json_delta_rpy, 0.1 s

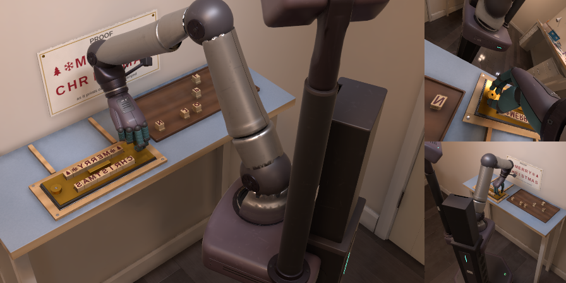R 419 -36 45, -2 -2 -100, -85 53 1, 17, tips 15 26 125, 23 59 125, 6 57 125, -10 43 56, -22 42 51. Base. Camera -205 874 1013, 31 -68 -66, -90 -43 2

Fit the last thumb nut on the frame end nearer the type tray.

{"arm": {"position": {"x": -0.5, "y": 0.5, "z": -1.1}, "grip": 0.02, "thumb": {"thumb_x": -0.7, "thumb_y": 0.1, "thumb_z": 1.0}}}
